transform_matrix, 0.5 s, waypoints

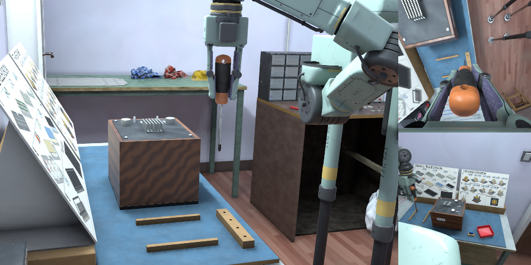R 569 181 296, 0 0 -100, -99 17 0, 29. Base. Camera 868 1120 441, -25 -94 -24, -97 25 4
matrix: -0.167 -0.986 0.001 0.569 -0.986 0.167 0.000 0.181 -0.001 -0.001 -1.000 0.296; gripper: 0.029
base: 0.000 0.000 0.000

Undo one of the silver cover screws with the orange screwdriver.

matrix: -0.858 -0.513 -0.003 0.587 -0.513 0.858 -0.001 0.128 0.003 0.000 -1.000 0.314; gripper: 0.000
